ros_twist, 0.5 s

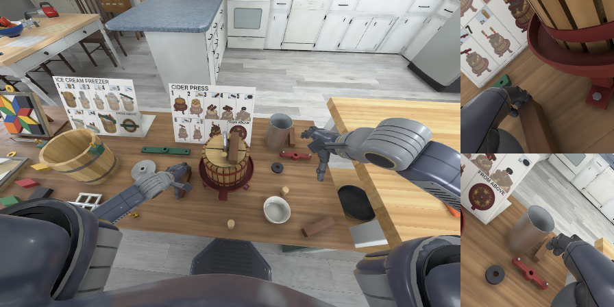R 402 -225 263, 0 0 -100, 100 9 0, 96, tips 15 -33 109, 21 127 109, 5 127 111, -13 128 107, -30 123 86. L 387 243 23, 0 -1 -100, -100 7 0, 96, tips 15 26 115, 21 -118 117, 4 -117 119, -12 -111 119, -28 -109 99. Base. Head 5 54. Camera 104 6 671, 58 5 -81, 9 -100 0

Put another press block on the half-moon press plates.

right_twist: {linear: {x: 0.000, y: 0.000, z: 0.000}, angular: {x: 0.00, y: 0.00, z: 0.00}}
right_gripper: {position: 0.096}
right_thumb: {thumb_x: 0.000, thumb_y: 0.000, thumb_z: 0.000}
right_index: {index_x: 0.000, index_y: 0.000, index_z: 0.000}
right_middle: {middle_x: 0.000, middle_y: 0.000, middle_z: 0.000}
right_ring: {ring_x: 0.000, ring_y: 0.000, ring_z: 0.000}
right_little: {little_x: 0.000, little_y: 0.000, little_z: 0.000}
left_twist: {linear: {x: 0.003, y: -0.003, z: 0.039}, angular: {x: 0.00, y: 0.00, z: 0.01}}
left_gripper: {position: 0.096}
left_thumb: {thumb_x: -0.001, thumb_y: -0.010, thumb_z: 0.004}
left_index: {index_x: 0.000, index_y: 0.014, index_z: 0.007}
left_middle: {middle_x: 0.000, middle_y: 0.012, middle_z: 0.004}
left_ring: {ring_x: 0.000, ring_y: 0.006, ring_z: 0.002}
left_little: {little_x: 0.001, little_y: 0.003, little_z: 0.003}
cmd_vel: {linear: {x: 0.000, y: 0.000}, angular: {z: 0.000}}
head: {pan: 0.00, tilt: 0.00}
